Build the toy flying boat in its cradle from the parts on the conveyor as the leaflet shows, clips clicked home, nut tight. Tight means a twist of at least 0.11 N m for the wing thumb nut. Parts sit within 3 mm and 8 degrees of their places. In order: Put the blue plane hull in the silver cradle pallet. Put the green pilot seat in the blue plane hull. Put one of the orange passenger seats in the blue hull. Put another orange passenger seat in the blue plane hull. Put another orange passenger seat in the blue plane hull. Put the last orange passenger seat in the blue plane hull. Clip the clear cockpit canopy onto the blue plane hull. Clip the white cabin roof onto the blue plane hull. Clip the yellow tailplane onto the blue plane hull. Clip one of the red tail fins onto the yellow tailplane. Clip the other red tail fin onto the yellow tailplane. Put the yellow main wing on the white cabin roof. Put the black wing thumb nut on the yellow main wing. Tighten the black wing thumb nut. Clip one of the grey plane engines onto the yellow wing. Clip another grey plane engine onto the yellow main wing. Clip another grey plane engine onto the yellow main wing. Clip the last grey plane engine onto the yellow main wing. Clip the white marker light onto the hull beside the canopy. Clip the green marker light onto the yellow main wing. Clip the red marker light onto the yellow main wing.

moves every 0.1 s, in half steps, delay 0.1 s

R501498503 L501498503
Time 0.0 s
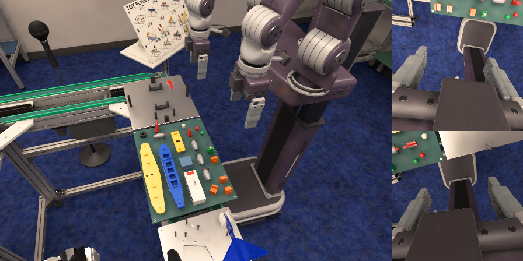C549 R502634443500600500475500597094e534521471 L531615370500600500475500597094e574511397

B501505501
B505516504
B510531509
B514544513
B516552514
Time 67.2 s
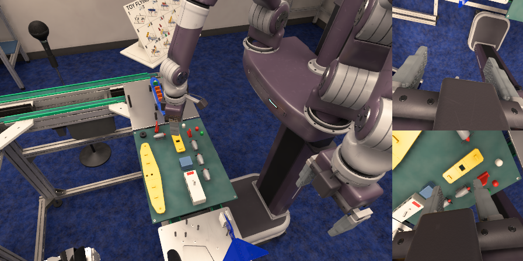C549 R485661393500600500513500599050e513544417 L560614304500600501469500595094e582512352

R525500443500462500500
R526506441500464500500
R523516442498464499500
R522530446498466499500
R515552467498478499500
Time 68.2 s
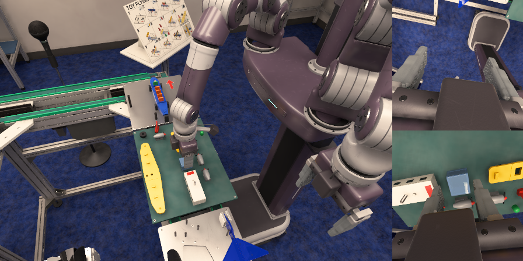C549 R493677373501600501469500595050e516560402 L560614305500600501469499595094e582512352

hold
hold
hold
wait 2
R500498504
hold
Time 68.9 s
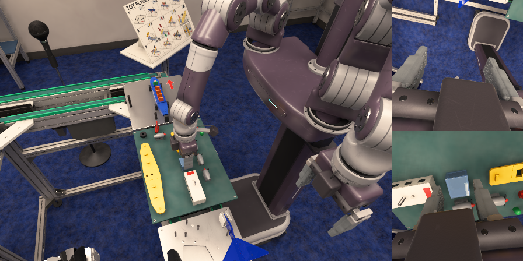C549 R493677373501600500470500595050e515561402 L560615304500600501469499595094e582512352

hold
hold
R503508503
R505518504
R505518504
R501512503
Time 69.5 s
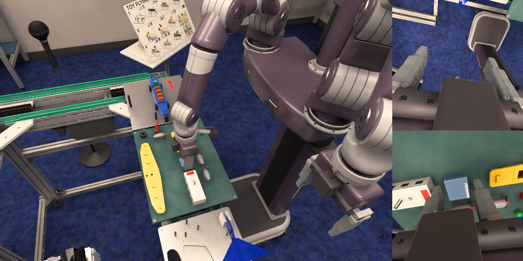C549 R493680373501600500470500595050e515563401 L560615304500600501469499595094e582512352

R501508503
R501506503
hold
hold
R501498503499500502480
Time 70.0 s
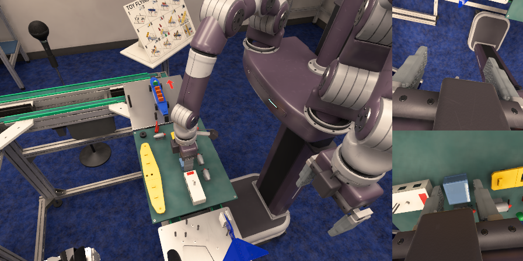C549 R493682373501600500470500595050e515564401 L560614304500600501469499595094e582512352

hold
hold
hold
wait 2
R502474505
R499450513
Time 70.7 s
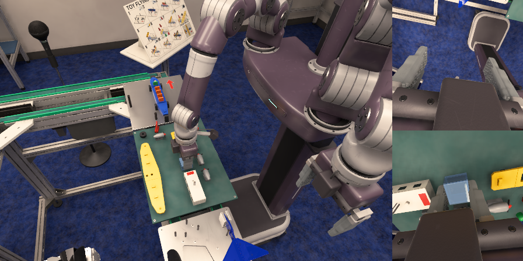C549 R493680373500600500470500595035e515563402 L560615304500600501469499595094e582512352

R491432531
R480430555e489432539 Le500502500
R472446577
R468470593
R465488600
